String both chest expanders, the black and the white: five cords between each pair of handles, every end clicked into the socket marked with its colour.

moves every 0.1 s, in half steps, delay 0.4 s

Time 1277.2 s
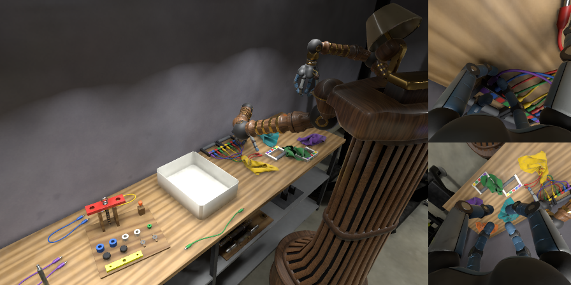C532 R648664675500600500421500562044t500468678i531500679m500531678r468500679e750611691 L565781701496600497568500427163t500648655i519501677m500466632r487491675e550695601

Li499500501r503501500
Lr504494499
Lr503492498
L503498495500504500500
L505498493500508500500r503495498
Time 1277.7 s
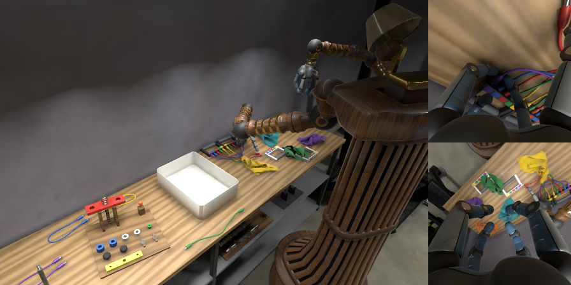C532 R648664675500600500421500562044t500468678i531500679m500531678r468500679e750611691 L565781701496600497568500427163t500648655i519501677m500466632r478508681e550695601

Lr503494498
Lr502497499
L502498498r501500499
Lr500503500
Li492499499r505503500
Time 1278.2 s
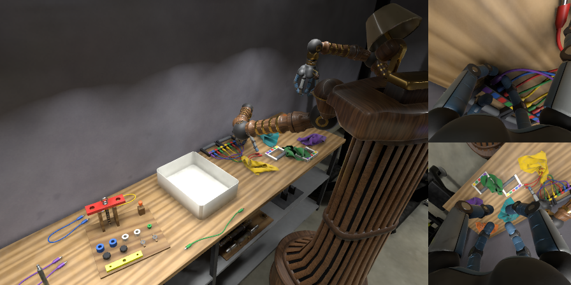C532 R648664675500600500421500562044t500468678i531500679m500531678r468500679e750611691 L565781701496600497566500425163t500648655i518501678m500466632r482500679e550695601

Lr508502499
Li492500499r509500498
Li491500497r510500497
Li490500497r511500495
Li490500496r513500494
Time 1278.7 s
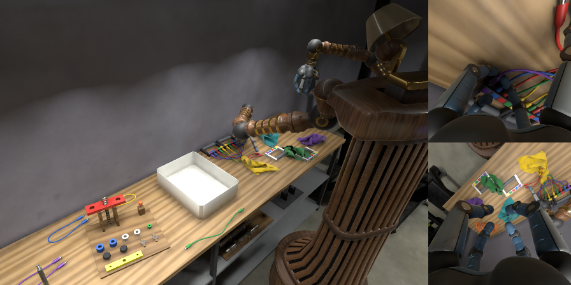C532 R648664675500600500421500562044t500468678i531500679m500531678r468500679e750611691 L565781700496600497565500424163t500648655i517500678m500466632r484500678e550695601

Li488500494r516499491
Li484500491r517499490
Li483500490
hold
hold
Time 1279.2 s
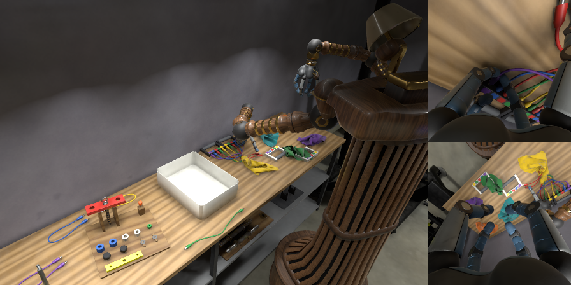C532 R648664675500600500421500562044t500468678i531500679m500531678r468500679e750611691 L565781700496600497565500424163t500648655i511500679m500466632r488500680e550695601

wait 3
L502500500
Le501494508
hold
hold
L502498500
L501498504500498500500
L499500508
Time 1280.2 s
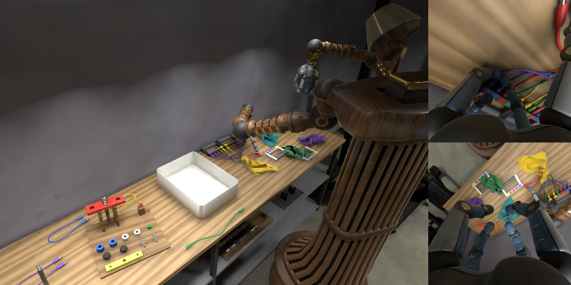C532 R648664675500600500421500562044t500468678i531500679m500531678r468500679e750611691 L565782700496600497565500424163t500648655i511500679m500466632r488500680e549694601

L498500510500496502500
L498500510500494502500
L499500510
L499500508500496502500
L499500506i491498494r511497493
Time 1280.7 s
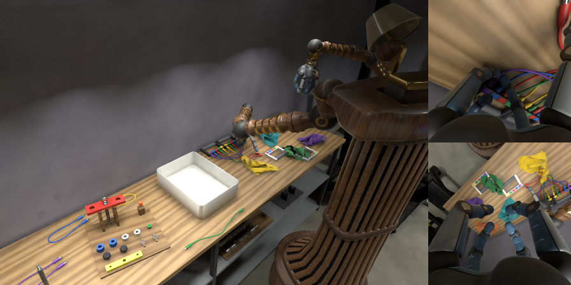C532 R648664675500600500421500562044t500468678i531500679m500531678r468500679e750611691 L565782701496600497566500425163t500648655i511500679m500466632r488500680e550694602

Li489495493r514494492
Li487492492r517491490
L500498502i483490489r517490490
Li484493490r517493490
Li483497490r517496490
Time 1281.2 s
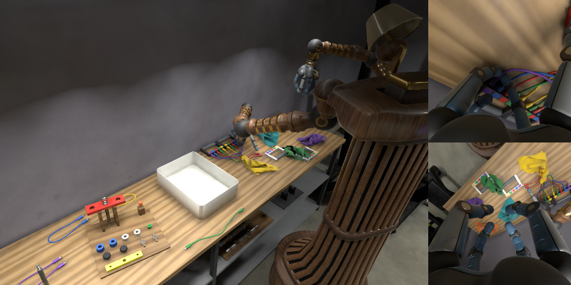C532 R648664674500600500421500562044t500468678i531500679m500531678r468500679e750611691 L564782704495600496569500428163t500648655i510503679m500466632r488503680e551694604

hold
hold
Li484496490
hold
hold
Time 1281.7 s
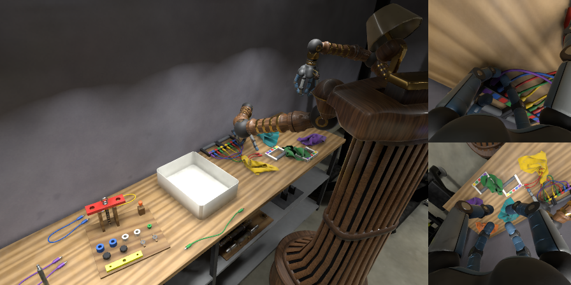C532 R648664675500600500421500562044t500468678i531500679m500531678r468500679e750611691 L564782703495600496569500428163t500648655i510501678m500466632r487502680e551694604

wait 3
L492498503
L488498504
L489498508
L492498511
L490498512
L489498510
L489498508
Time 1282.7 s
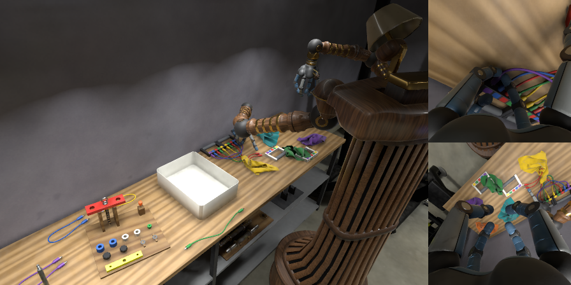C532 R648664675500600500421500562044t500468678i531500679m500531678r468500679e750611691 L563782704496600496569500428163t500648655i510504678m500466632r487505680e551694605

L491498507
hold
hold
hold
L489498506
L485498508
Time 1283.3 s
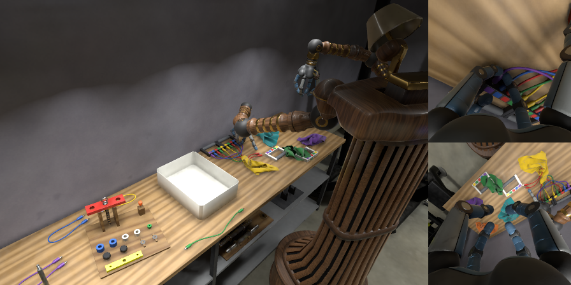C532 R648664674499600500421500562044t500468678i531500679m500531678r468500679e750611691 L563782705496600496569500428163t500648655i510508678m500466632r487509679e552693606

L485498510
L488498512
L486498512502500502500
L483498511
L485498510
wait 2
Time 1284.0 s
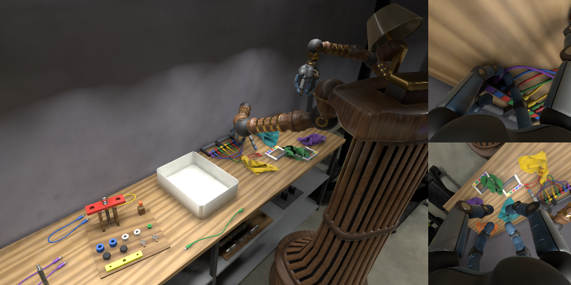C532 R648664674499600500421500562044t500468678i531500679m500531678r468500679e750611691 L562782705496600495569499428163t500648655i510509678m500466632r487512679e552693606

hold
L485498508
L483498509
L485498510
L486498512
L483500511
L483500509
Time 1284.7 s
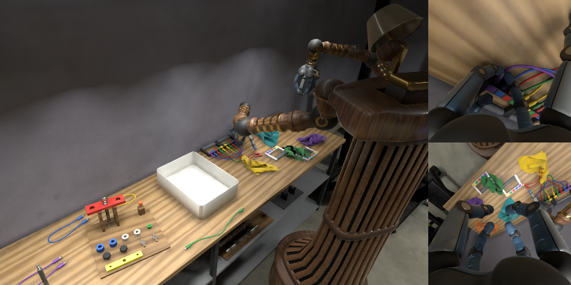C532 R648664674499600500421500562044t500468678i531500679m500531678r468500679e750611691 L561782706496600495569499428163t500648655i510510678m500466632r486514679e552693607

L483500509
hold
hold
L494498501
L503498492503498504500e495498493
L510498484
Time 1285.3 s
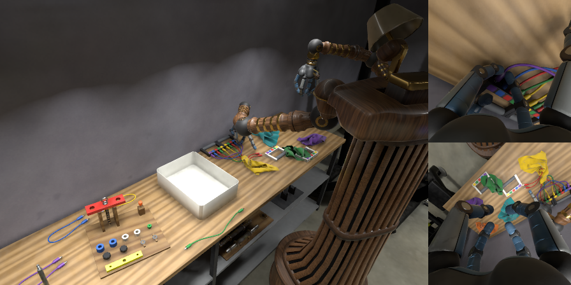C532 R648664674499600500421500562044t500468678i531500679m500531678r468500679e750611691 L561782706497600495569499428163t500648655i511512678m500466632r486515679e553693608

L512498484502498502500
L508500489
hold
hold
L500498498
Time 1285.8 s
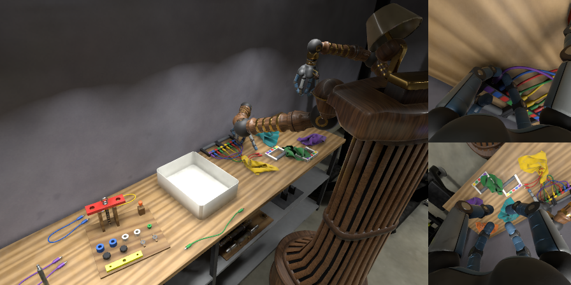C532 R648665675500600500421500562044t500468678i531500679m500531678r468500679e750611691 L563781704495600496570500428163t500648655i511502679m500466632r486505680e551693605

hold
Li502500499r500499498
Li508500501r493499501
Li508500501r492498501
Li508500501r493497500
Li504500500r495496500
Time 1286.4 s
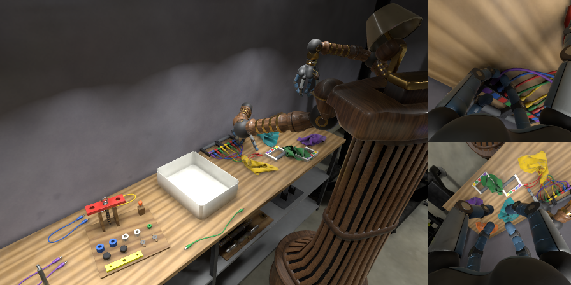C532 R648664675500600500421500562044t500468678i531500679m500531678r468500679e750611691 L564782703496600496570500429163t500648655i511498679m500466632r486501680e551694604

Li501500500r499496500
Li497499500r502496501
Li496500500r508496499
Li494500500r508496499
Li497500500r508497499
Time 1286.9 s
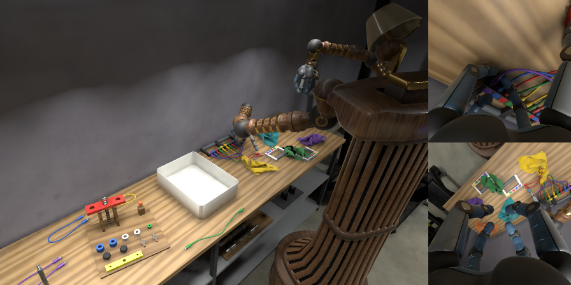C532 R648664675500600500421500562044t500468678i531500679m500531678r468500679e750611691 L563782703495600496570501429163t500648655i519499679m500466632r482500678e551694604

Li499500500r506498499
Li500500499r505498498
Li501500498r502499497
Li501500498r496499500
Li500500498r492499501
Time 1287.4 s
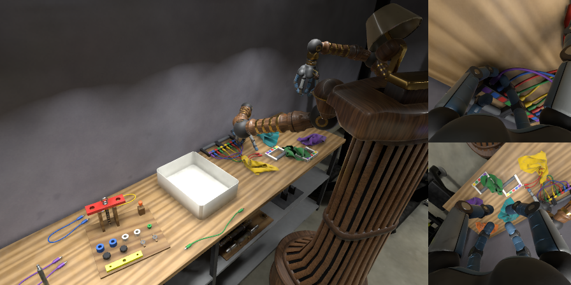C532 R648664675500600500421500562044t500468678i531500679m500531678r468500679e750611691 L563781703495600496570501429163t500648655i515498679m500466632r487499680e551694603

L506498497i499500499r492499501
L507498493i499500501r492499501
L509498491r495499501
L509498491r499500501
L507498493r504501501
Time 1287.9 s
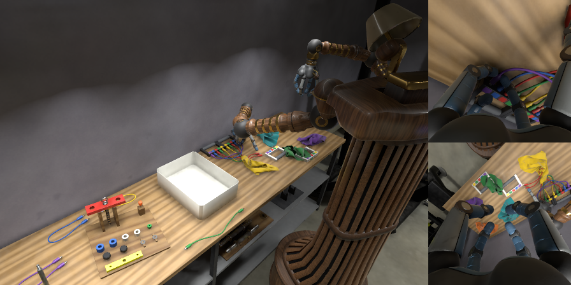C532 R648664675500600500421500562044t500468678i531500679m500531678r468500679e750611691 L563781703495600496570501429163t500648655i516498677m500466632r485500679e551694604

Li501501500r505501500
hold
hold
Lr504501498
Lr505502497
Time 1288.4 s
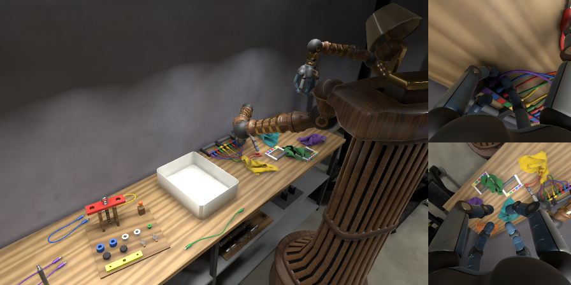C532 R648664675500600500421500562044t500468678i531500679m500531678r468500679e750611691 L565781702495600496570501429163t500648655i515498678m500466632r482499680e550694602

Lr506502497
hold
Lr502500499
Lr499499501
Lr497499501
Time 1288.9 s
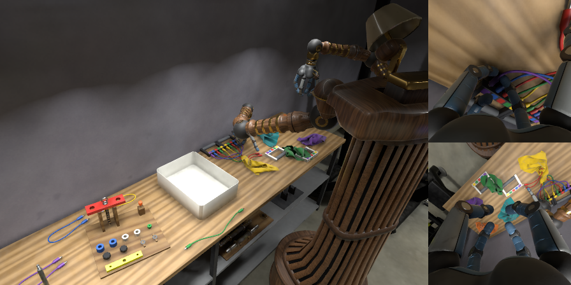C532 R648664675500600500421500562044t500468678i531500679m500531678r468500679e750611691 L565782701495600496570501429163t500648655i516499678m500466632r486501678e550695602

Li492501499r507499498
hold
Li491501498r508499497
Li489500496r511499495
Li486500493r512499494
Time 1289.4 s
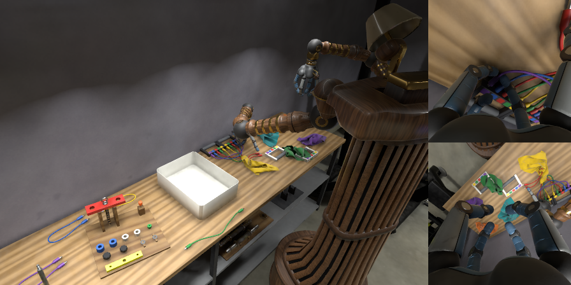C532 R648664675500600500421500562044t500468678i531500679m500531678r468500679e750611691 L565782702495600496570501429163t500648655i516499678m500466632r487501678e550695602

Li485500491r513499493
Li483501490r515498491
Lr517498490
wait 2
L498498500
L494500501r517497490
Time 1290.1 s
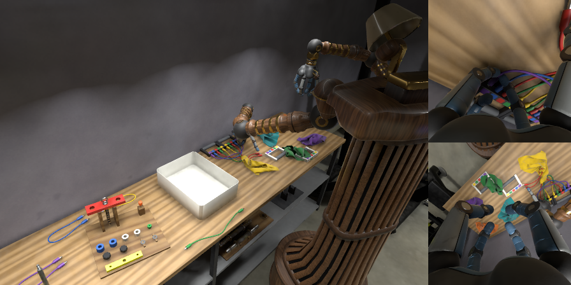C532 R648664675500600500421500562044t500468678i531500679m500531678r468500679e750611691 L565781702495600496570501429163t500648655i511500679m500466632r490500679e550694602

L492500503500502500500
L493500505i492500495r506499496
L495500505i488498493r510497494
Li485496491r512494492
Li483493490r515491490
Li483490490r517489489
Li483489489r516488489
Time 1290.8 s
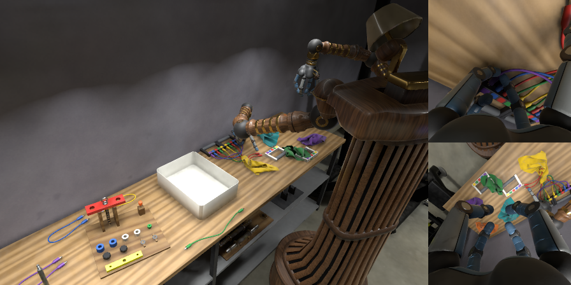C532 R648664675500600500421500562044t500468678i531500679m500531678r468500679e750611691 L564781702496600496569500428163t500648655i511502679m500466632r490503679e550694603

Li483493490r516492489
Li483497490r517496490
hold
hold
hold
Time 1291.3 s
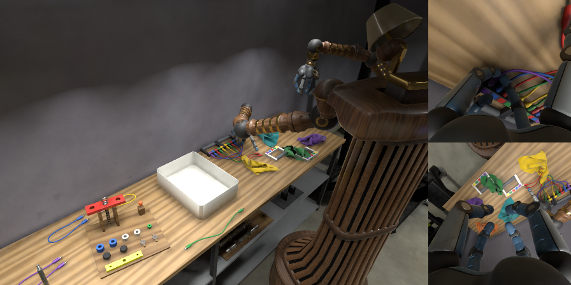C532 R648664674500600500421500562044t500468678i531500679m500531678r468500679e750611691 L564782702496600496569500428163t500648655i511500679m500466632r489501678e551694603

hold
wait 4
L490500503
L487500506
L485500508
L488500512i483493490r517492490
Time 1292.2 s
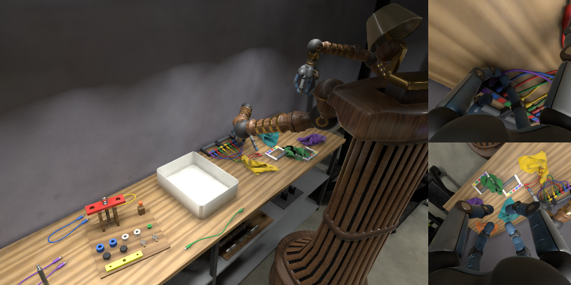C532 R648664675500600500421500562044t500468678i531500679m500531678r468500679e750611691 L564782702496600496569500428163t500648655i511501679m500466632r489502678e551694603

L486500512
L483500511i483491490r517490490
L485500508502500502500
L487500508i483490490
hold
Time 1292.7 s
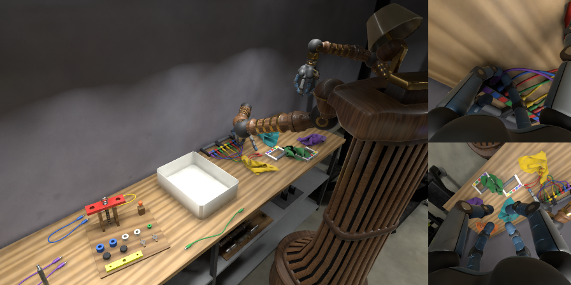C532 R648664674499600500421500562044t500468678i531500679m500531678r468500679e750611691 L563782703496600495569499428163t500648655i511506679m500466632r489507678e551694604

hold
L485500506
L481500507
L481500509
L484500513
L484502513
L481502511
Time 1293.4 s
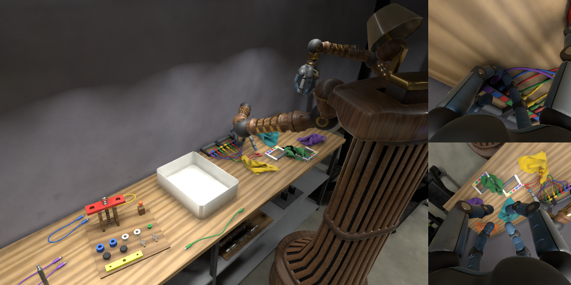C532 R648664674499600500421500562044t500468678i531500679m500531678r468500679e750611691 L562782704497600495569499428163t500648655i511509679m500466632r489509678e551694605

hold
hold
hold
L481502509
L479502509
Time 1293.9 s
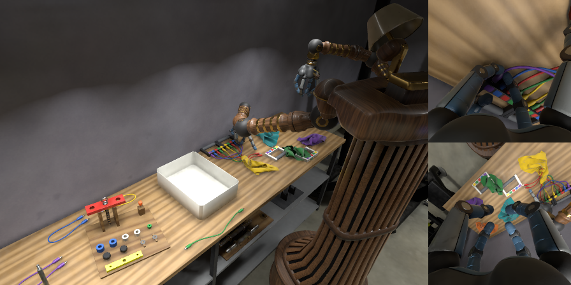C532 R648664674499600500421500562044t500468678i531500679m500531678r468500679e750611691 L561782705497600495569499428163t500648655i511513678m500466632r489511678e552693606

L481502511
L482502513
L479502511e502490512
hold
L479502509
hold
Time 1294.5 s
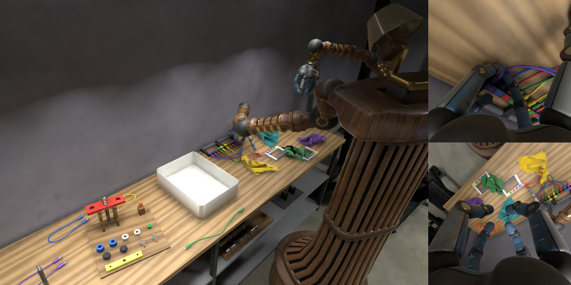C532 R648664674499600500421500562044t500468678i531500679m500531678r468500679e750611691 L561782705497600495569499428163t500648655i511514678m500466632r489513678e552693606

L481502511
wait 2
L492502501
L501500494
L508498489
L512498486
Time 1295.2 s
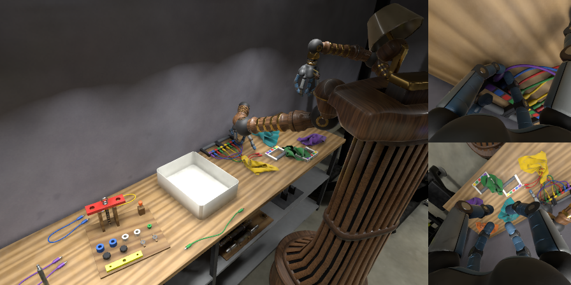C532 R648664674499600500421500562044t500468678i531500679m500531678r468500679e750611691 L560782705497600495569498428163t500648655i511515678m500466632r489514678e552692607

L507498491
hold
Li482497489r518497489
hold
Li506500500r496500500
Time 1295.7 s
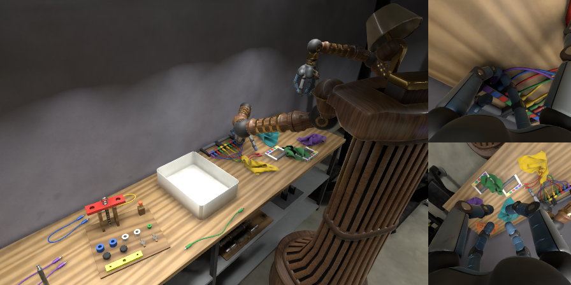C532 R648665675500600500421500562044t500468678i531500679m500531678r468500679e749611691 L563781703496600496569500428163t500648655i511503679m500466632r489502679e551694604

Li508500501r493500501
Li508500501r492500501
Li507499501r491498502
Li504499501r493497502
Li502499501r495495503
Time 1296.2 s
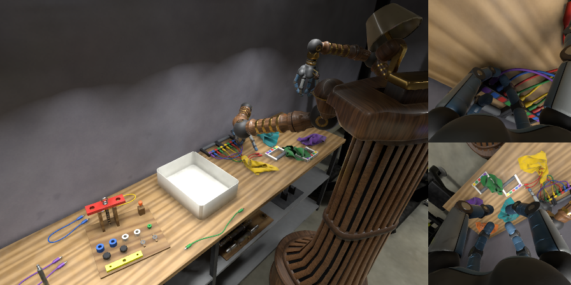C532 R648664675500600500421500562044t500468678i531500679m500531678r468500679e750611691 L563781703496600496569500428163t500648655i512501679m500466632r488501679e550694603

Li498500501r502494501
Li495500500r508494499
Li492501499r508494499
Li492502498r508496498
Li495502498r506497498
